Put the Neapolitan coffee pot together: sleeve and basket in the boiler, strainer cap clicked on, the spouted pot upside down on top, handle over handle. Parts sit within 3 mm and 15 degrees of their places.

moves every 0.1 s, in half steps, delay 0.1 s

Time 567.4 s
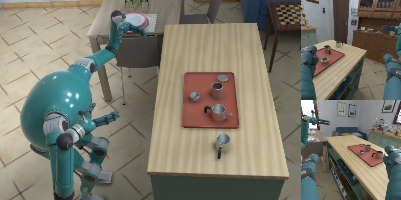C545 R418779518563507578578486439126t500425646i512574647m488574647e365846453 L447779653541508409409498459126t500575645i512426647m488426647e402845717

hold
R500496500 L500496500
R498486501e505488503 L498486501e507488496
R496472501e506476505 L496472501e508478493
R498460501499500498500e506464505 L498460501499500498500e507466494
R498450501e504454501 L498450501e507456496
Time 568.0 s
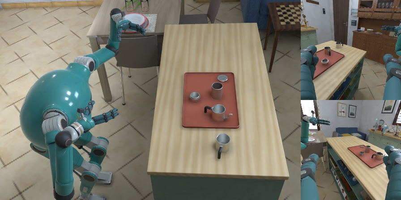C545 R418774518562506578578486439126t500425646i512574647m488574647e366843453 L447774654541508409409498459126t500575645i512426647m488426647e403842716

R498444501e504446499 L498442501e508446498
R498448501e501450502 L498448501e503450497
R498456501499500498500e499458504 L498458501e499458496
R498458501e497462505 L498458501499500498500e499460496
R498460501e498462507 L498460501e497462497
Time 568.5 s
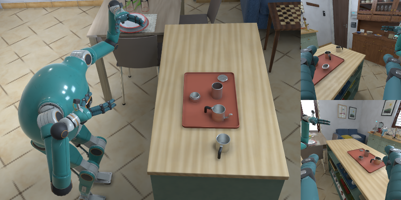C545 R417759518562506578578484439126t500425646i512574647m488574647e367827454 L446759654541507409409499459126t500575645i512426647m488426647e405827715

R498460501e496462507 L498460501e496460495
R498456501e494458508 L498456501e496456495
R498456501e492458509 L498456501e494456495
R498458499e490460509 L500458500e491456497
R500462500500500500500e489462512 L500462500e488460495
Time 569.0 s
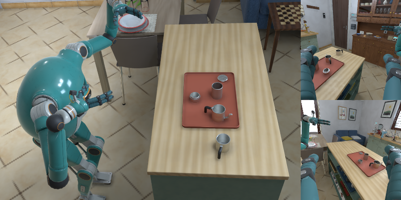C545 R416748518562505578578484439126t500425646i512574647m488574647e366818456 L446749654541507409409499459126t500575645i512426647m488426647e404818714

R500462500e487462512 L500462500e488458493
R502468499e483464513 L502466499e486460494
R506478500501500502500e479470515 L506478498501500502500e481466493
R510492499501502504500e481482514 L510492499501498504500e482478495
R510504497499502504500e488494508 L510504499501498504500e489492497
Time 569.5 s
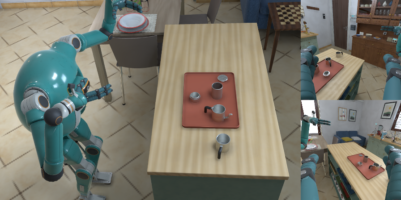C545 R417739518562505578578484439126t500425646i512574647m488574647e362809459 L446740654540507409409499459126t500575645i512426647m488426647e400807712

R508508498e496500499
R502500499500500500500 L502500499
hold
hold
B501499500
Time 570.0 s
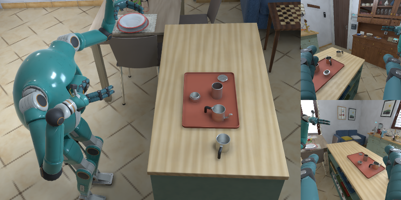C545 R418741518563507578578486439126t500425646i512574647m488574647e361808460 L448741653541508409409497459126t500575645i512426647m488426647e399807712

B506496498
B515490495
B525484492
B534478490
B540473487
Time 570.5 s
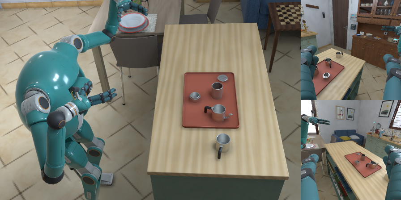C545 R425741508564507576576486437126t500425646i512574647m488574647e366808452 L457741643539508408408497461126t500575645i512426647m488426647e410807702

B546469485
B550466484
B552465484
B553464483
B552465483
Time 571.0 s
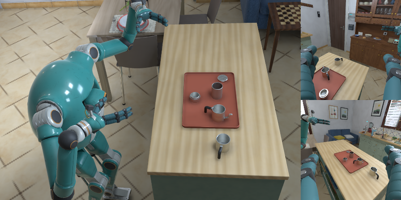C545 R441741482568507573573486433126t500425646i512574647m488574647e378808432 L481741616534508406406497466126t500575645i512426647m488426647e433807681

B548468484
B544471486
B538475488
B531479490
B522485493
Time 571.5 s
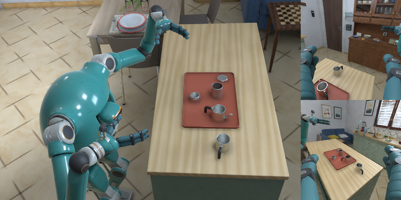C545 R456741456572507569569486429126t500425646i512574647m488574647e390808409 L503741587529508405404497471126t500575645i512426647m488426647e460807653

B513491496
hold
hold
hold
hold
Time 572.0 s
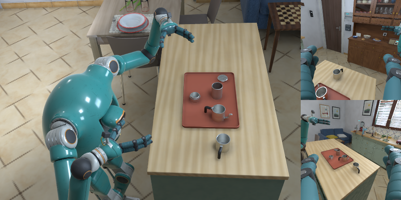C545 R458741451573506568568486428126t500425646i512574647m488574647e393808402 L506741582528508404404498472126t500575645i512426647m488426647e467806646

hold
hold
hold
L509514505503494503500t500498500i500502500m500502500
R500500500 L520532510508488507500t500490500i500510500m500510500
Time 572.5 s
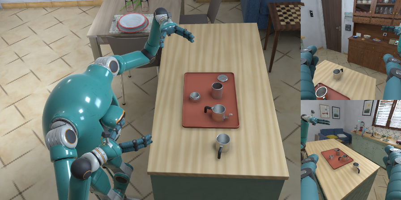C545 R458741451573506568568486428126t500425646i512574647m488574647e393808402 L507742582529509405405497470126t500575646i512426647m488426647e466807647

L531548514513482509500t500488500i500512500m500512500
L539560517516476510500t500489500i500511500m500511500
L544568519517472514500t500492500i500511500m500511500
L546570518517472514500t500494500i500511500m500511500
L546570518519472513500t500494500i500511500m500511500
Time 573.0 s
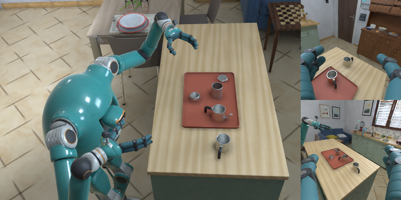C545 R458741451573506568568486428126t500425646i512574647m488574647e393808402 L517757586545524414413493452101t500560646i512442647m488442647e460809650

L547570520520472515500t500494500i500510500m500510500
L549570519520472515500t500493500i500504500m500504500
L549570519517472514500t500493500i500503500m500503500
L546570518517472514500t500501500i500502500m500502500
L546572518519470513500t500490500i500512499m500512499e496492506
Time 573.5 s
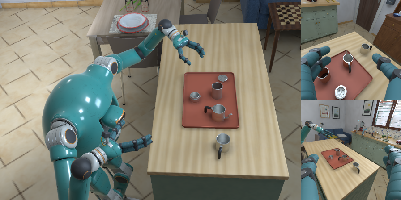C545 R458741451573506568568486428126t500425646i512574647m488574647e393808402 L530777592560545434429492430082t500551646i512452647m488452647e454808654

L548570518519470513500t500497500i500501500m500501500
L548570518519472513500t500493500i500503500m500503500
L549570519520472515500t500501499i500495500m500495500
L549572519518472516500
L548570518517472514500e524490489
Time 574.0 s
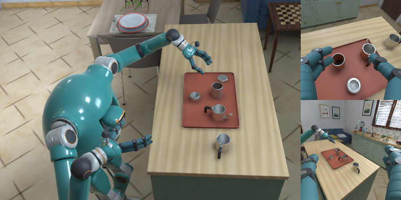C545 R458741451573506568568486428126t500425646i512574647m488574647e393808402 L545799598567564464453499412075t500547646i512455647m488455647e456803655

L548570518519472513500e529494482
L545568517519472513500e533492480
L542562516517476512500e534498478
L532548512511482510500
L521532508507486506500
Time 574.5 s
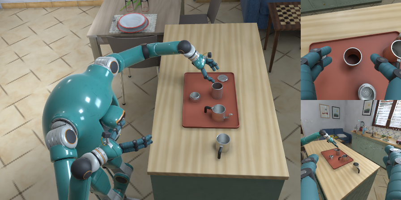C545 R459741451573507568568486428126t500425646i512574647m488574647e393808402 L556815603565575489473509404077t500548645i512454646m488454646e463802651

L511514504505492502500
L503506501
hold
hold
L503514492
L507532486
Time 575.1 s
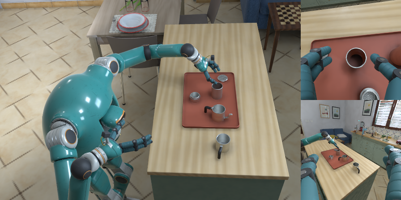C545 R458741451573506568568486428126t500425646i512574647m488574647e393808402 L558818604564577494477511403077t500548645i512454646m488454646e466803649

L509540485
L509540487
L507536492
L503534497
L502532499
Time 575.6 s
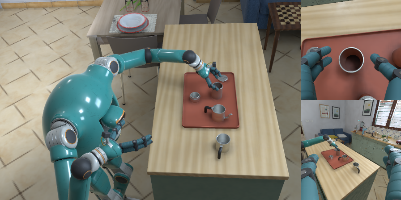C545 R458741451573506568568486428126t500425646i512574647m488574647e393808402 L560828600564577494477511403077t500548645i512454646m488454646e466807646

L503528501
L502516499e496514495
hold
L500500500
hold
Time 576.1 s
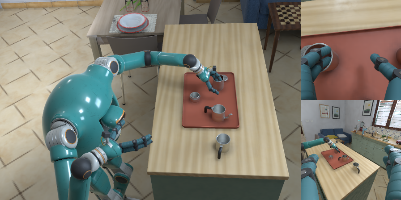C545 R458741451573506568568486428126t500425646i512574647m488574647e393808402 L561834600564577494477511403077t500548645i512454646m488453646e465810645

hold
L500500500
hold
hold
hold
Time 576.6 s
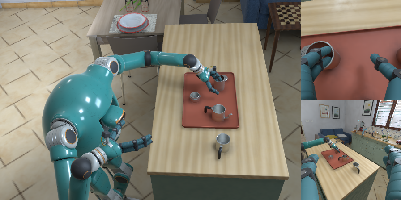C545 R458741451573506568568486428126t500425646i512574647m488574647e393808402 L561834600564577494477511403077t500548645i512454646m488453646e465810645

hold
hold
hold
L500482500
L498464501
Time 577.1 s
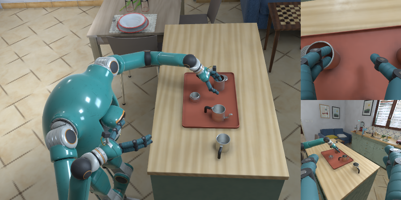C545 R458741451573506568568486428126t500425646i512574647m488574647e393808402 L561834600564577494477511403077t500548645i512454646m488453646e465810645

L489450501
L478448501
L478454504
L479470503
L490484502
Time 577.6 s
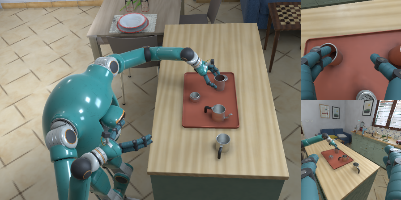C545 R458741451573506568568486428126t500425646i512574647m488574647e393808402 L557822601564576494477511403077t500548645i512454646m488453646e466804648

hold
L500500500
hold
L502500504
L513504518
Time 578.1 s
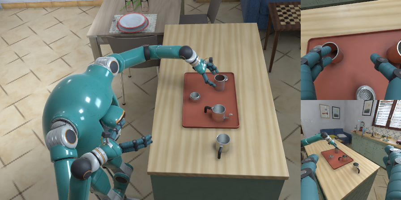C545 R458741451573506568568486428126t500425646i512574647m488574647e393808402 L556820601564577494477511403077t500548645i512454646m488453646e465803649

L524510537e495504503
L534514555e493504503
L540516563e495500503
L533520553
L523528536
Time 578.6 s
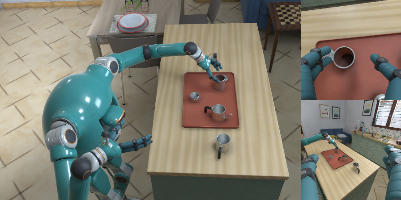C545 R458741451573506568568486428126t500425646i512574647m488574647e393808402 L564823614564577494477511403077t500548645i512454646m488453646e464803650

L512534516
L507536506
L504536500
L503532501
L502518499
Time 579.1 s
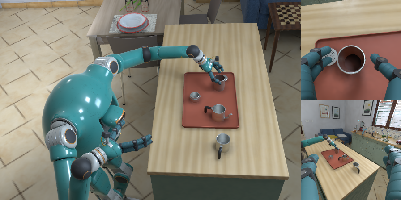C545 R458741451573506568568486428126t500425646i512574647m488574647e393808403 L567832617564577494477511403077t500548645i512454646m488453646e463806649

hold
hold
hold
Lt500486500m500516500
hold
hold
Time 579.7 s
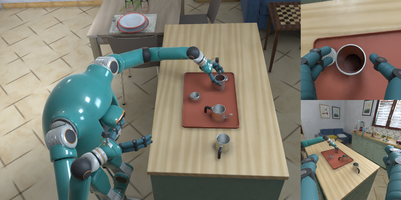C545 R458741451573506568568486428126t500425646i512574647m488574647e393808403 L567834617564577494477511403068t500542645i512454646m488460647e463807649

Lm500507500
Lt500493500m500510499
Lt500490499m500514498
Lt500487499m500518497
Lt500485498m500520496
Lt500483497m500521496
Lt500482496m500521495
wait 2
L498480496
L495454489
